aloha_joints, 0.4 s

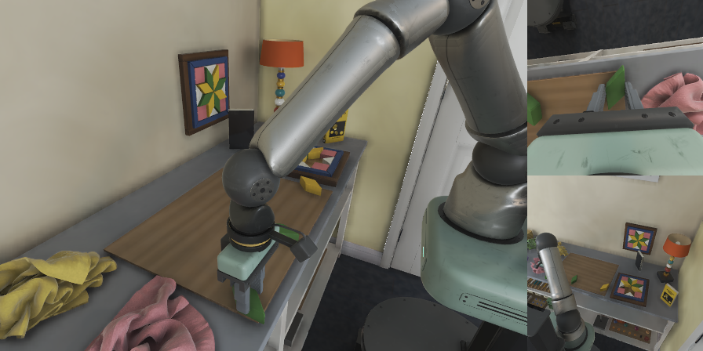R joints -44 40 5 95 -4 46 53, 409 412 38, -1 0 -100, 3 100 0, 35. Torso joints 323. Base. Camera 246 719 446, 38 -80 -46, -90 -44 3
[-0.775, 0.693, 0.088, 1.661, -0.072, 0.795, 0.921, 0.32, 0.323, 0.000, 0.000, 0.000]

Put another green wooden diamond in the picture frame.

[-0.763, 0.652, 0.088, 1.672, -0.067, 0.824, 0.914, 0.26, 0.323, 0.000, 0.000, 0.000]
